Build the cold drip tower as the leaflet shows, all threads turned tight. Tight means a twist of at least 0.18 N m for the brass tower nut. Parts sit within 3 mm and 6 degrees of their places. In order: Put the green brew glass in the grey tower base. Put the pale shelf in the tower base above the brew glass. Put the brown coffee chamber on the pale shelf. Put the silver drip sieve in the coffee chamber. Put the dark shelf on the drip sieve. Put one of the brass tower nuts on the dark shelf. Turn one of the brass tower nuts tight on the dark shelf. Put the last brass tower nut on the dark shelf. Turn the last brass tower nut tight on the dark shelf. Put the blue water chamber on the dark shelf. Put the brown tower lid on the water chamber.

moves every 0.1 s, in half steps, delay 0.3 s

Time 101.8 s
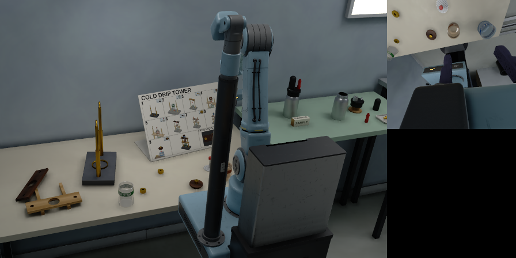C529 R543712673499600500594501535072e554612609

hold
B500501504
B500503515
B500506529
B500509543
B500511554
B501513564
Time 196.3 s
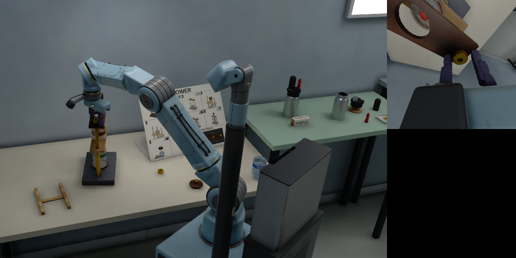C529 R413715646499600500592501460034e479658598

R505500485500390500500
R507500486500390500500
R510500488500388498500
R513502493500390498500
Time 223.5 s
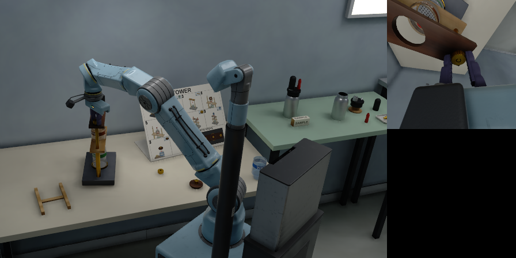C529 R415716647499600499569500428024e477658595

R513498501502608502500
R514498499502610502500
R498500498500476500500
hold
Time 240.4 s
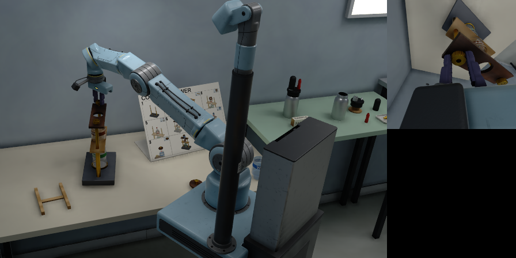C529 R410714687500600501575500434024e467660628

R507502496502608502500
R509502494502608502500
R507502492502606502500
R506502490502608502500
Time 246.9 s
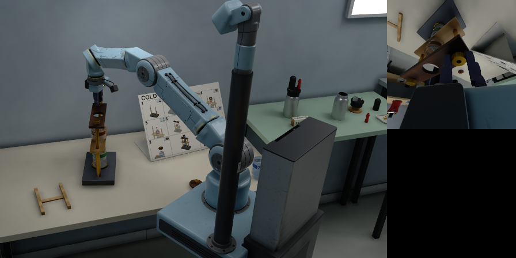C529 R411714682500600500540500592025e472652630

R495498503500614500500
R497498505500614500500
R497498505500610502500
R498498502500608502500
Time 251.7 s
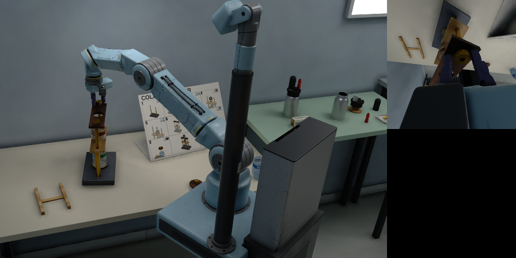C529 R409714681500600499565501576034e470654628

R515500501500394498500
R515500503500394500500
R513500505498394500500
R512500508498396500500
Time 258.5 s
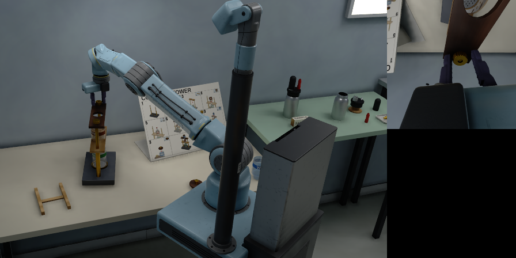C529 R415715687500600500421500438034e463657621

R486502501498396498500
R485502499500394498500
R487500497500396500500
R488498492498396500500
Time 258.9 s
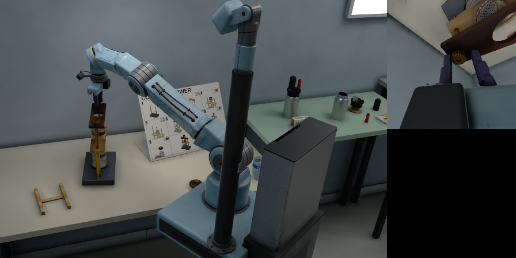C529 R413715688500600500490500401034e465659626

R488500490500396498500
R491502488500394498500
R495500487500394498500
R497500486500394500500
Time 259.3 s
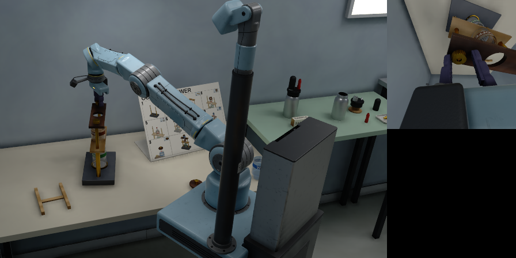C529 R410715688499600500564500423034e466662629

R499500484498394500500
R503500485498392498500
R505500487500390498500
R508500488500390500500
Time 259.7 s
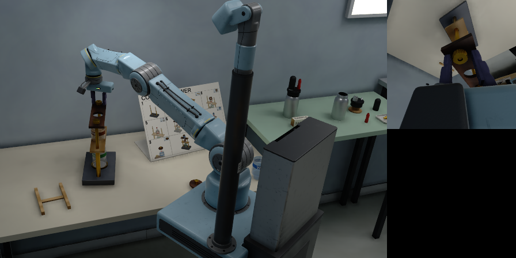C529 R408715684499600500600501504034e468658628

R510498490500392500500
R513500493500394498500
R515500493500392498500
R516500497500394500500
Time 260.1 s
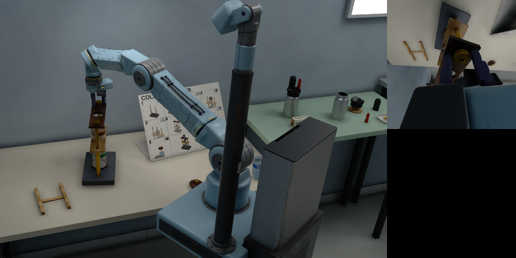C529 R409715682500600500572501570034e470654628

R515500501498394500500
R513500505498392500500
R514500507500398498500
R512498508500398500500
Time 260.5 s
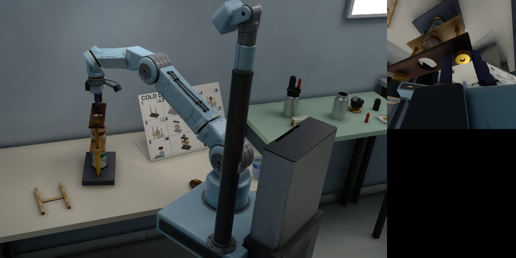C529 R413715680500600500488500599034e476649631

R508500510498398500500
R506502511500404498500
R502502510500414500500
R496498509498432500466
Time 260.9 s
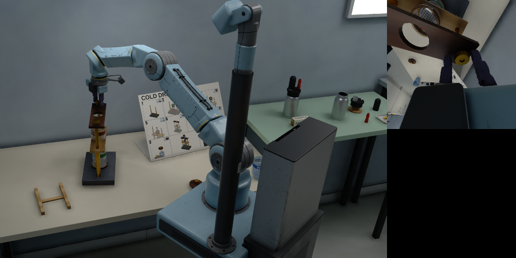C529 R415715682500600500427500568034e479648633

R498500509500456500500
R498502502500480500500
hold
hold
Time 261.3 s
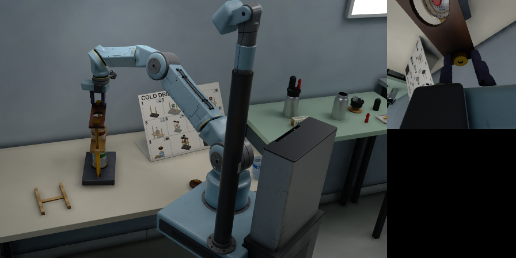C529 R416714684500600500401500511031e480650636

hold
R501502496500526500500
R501502494500552500500
R498502492500574500500
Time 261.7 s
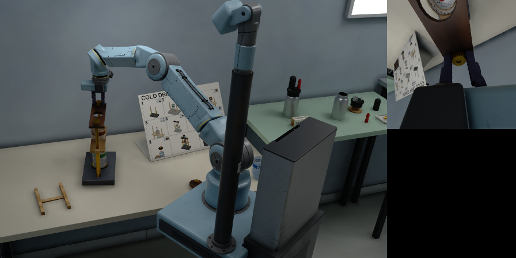C529 R415715684500600500400500502024e480651637

R498502490500592500500
R496502491500600500500
R494500491500604500500
R494500491500606500500
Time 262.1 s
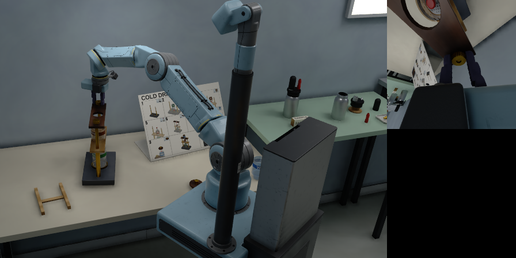C529 R415715683500600500409500542024e479650635

R492500493502608500500
R492500493502610500500
R489500494500610500500
R489500496500612500500
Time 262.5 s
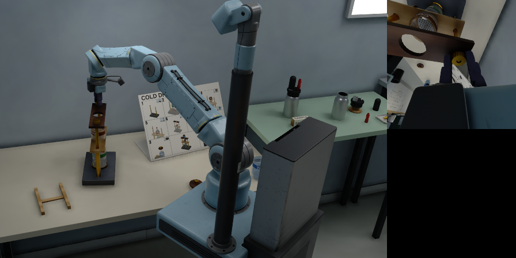C529 R413715682500600500465500594024e475650631

R489500498500610500500
R489500498500610500500
R492500500500610500500
R492500502500610500500
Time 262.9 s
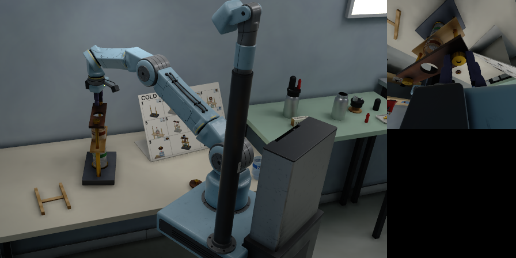C529 R411715683500600500535500594024e472652630

R495502503500610500500
R495502503500610502500
R496500501500610502500
R498500500498608502500
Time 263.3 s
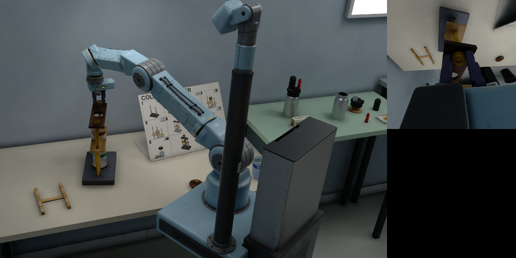C529 R410715684500600500592500539024e469656628

R500500502498610502500
R502500502498610502500
R504500499500612502500
R503500497500612502500
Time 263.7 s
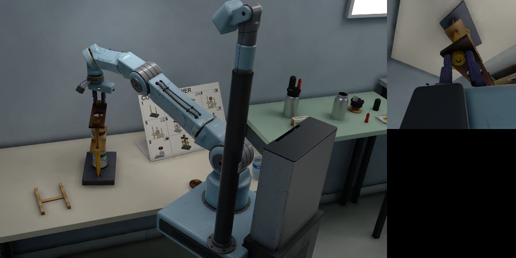C529 R410715687500600501592500460024e467659628

R505500497500610502500
R507500494501608504500
R507500492503610503500
R506500490502612502500
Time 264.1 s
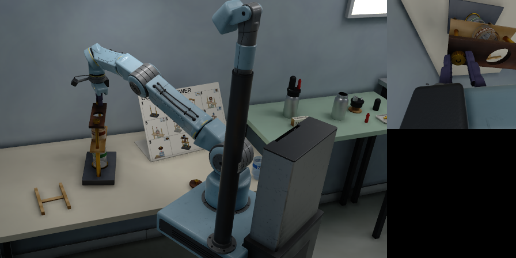C529 R412715688501600500524500403024e465661627

R506500489502610502500
R503500487502608502500
R503498485502598502500
R499498488502580500500
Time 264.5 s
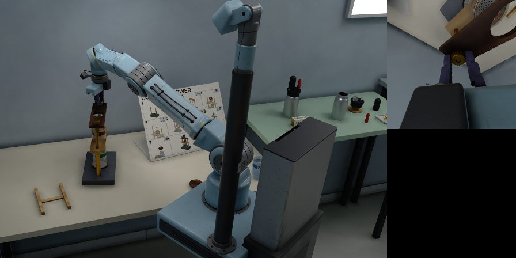C529 R414715688500600500445500416024e463658623

R498498490500554500500
R498498492500526500500
hold
hold
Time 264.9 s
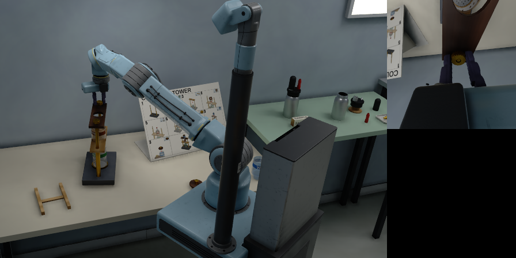C529 R415715686500600500407500463024e461658619

R500500500
hold
hold
hold
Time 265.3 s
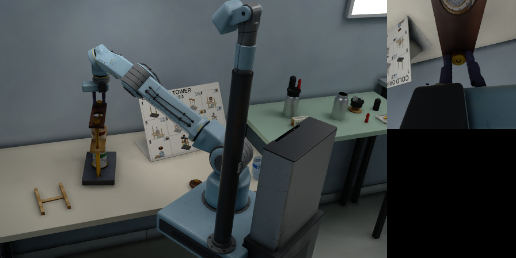C529 R416715686500600500404500473024e461658619

R500500498500500500510
hold
hold
hold
hold
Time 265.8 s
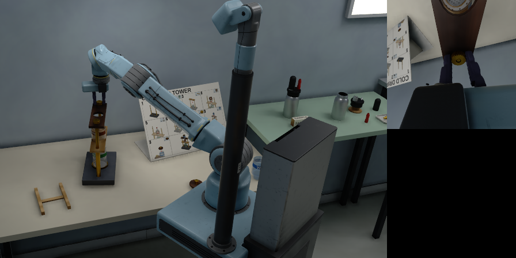C529 R416715686500600500404500473029e461658619

R500498502500484500500
R501498504500460500500
R497498507500432500500
R492500510500408500500
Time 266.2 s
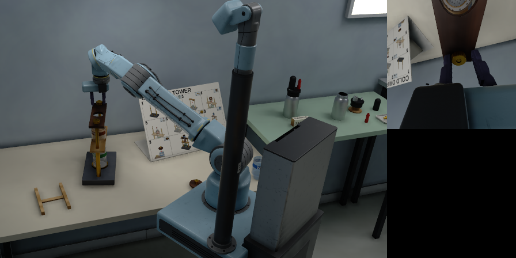C529 R416715686500600500405500469034e461658619

R488500511498396498500
R486502509498392498500
R485502505498392500500
R486500501498392500500
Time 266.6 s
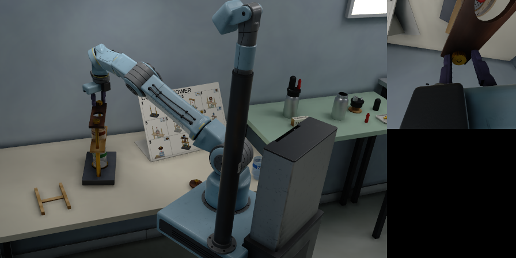C529 R415715688500600501434501425034e463657621

R485500499500394500500
R485500495500392498500
R486500493500394498500
R488502492498396498500
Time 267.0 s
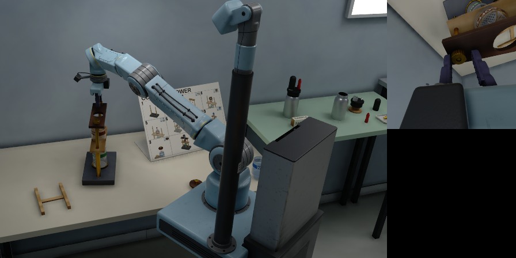C529 R411715688500600500521500402034e465661627

R490500490498392498500
R493502487500394500500
R497500486500394500500
R499498484500392498500
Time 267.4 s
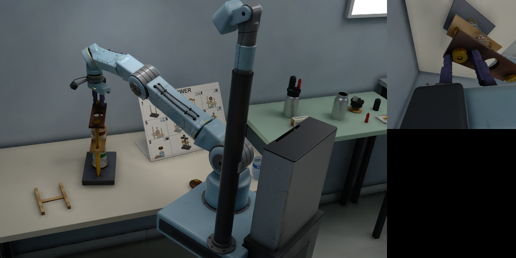C529 R409715687500600500585500448034e466662629

R501500485500392498500
R503500485498392500500
R507500486498390500500
R510502490500390498500
